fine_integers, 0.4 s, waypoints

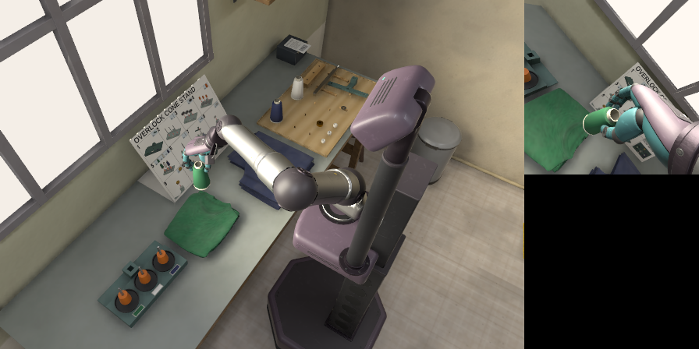R 515 147 258, 0 -1 -100, 96 29 0, 35, tips 15 21 124, 24 71 126, 6 71 125, -10 43 56, -22 41 51. Base. Camera -130 773 1363, 33 -51 -79, -84 -54 1
51481,14712,25753,18629,25216,-43,3490,1545,2080,12436,2412,7059,12565,610,7080,12494,-998,4327,5569,-2174,4146,5109,0,0,0

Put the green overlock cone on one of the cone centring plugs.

50875,30960,25896,15349,27333,9,2003,1705,3859,12030,2281,6090,12364,600,6323,12231,-1011,4356,5542,-2134,4145,5114,3,-12,0
